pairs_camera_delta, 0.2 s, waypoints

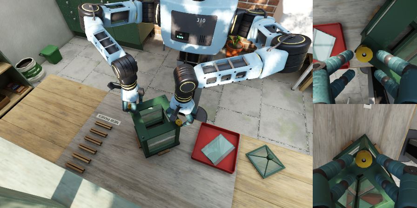R -94 10 730, 5 59 80, 24 -79 57, 34, tips 19 -25 131, 19 25 131, -19 25 131, -19 -24 131. L 98 55 684, 5 59 80, -87 -36 32, 35, tips 19 25 131, 19 -26 131, -19 -25 131, -19 24 131. Camera 810, -5 -59 -80

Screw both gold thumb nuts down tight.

R: position x=-2 y=-9 z=+8 rotation rx=-1.9 ry=-23.7 rz=-32.2 thumb thumb_x=+0 thumb_y=+0 thumb_z=+0 index index_x=+0 index_y=+0 index_z=+0 middle middle_x=+0 middle_y=+0 middle_z=+0 ring ring_x=+0 ring_y=+0 ring_z=+0 | L: position x=-12 y=-1 z=+2 rotation rx=-1.9 ry=-24.0 rz=-32.6 thumb thumb_x=+0 thumb_y=+0 thumb_z=+0 index index_x=+0 index_y=+0 index_z=+0 middle middle_x=+0 middle_y=+0 middle_z=+0 ring ring_x=+0 ring_y=+0 ring_z=+0
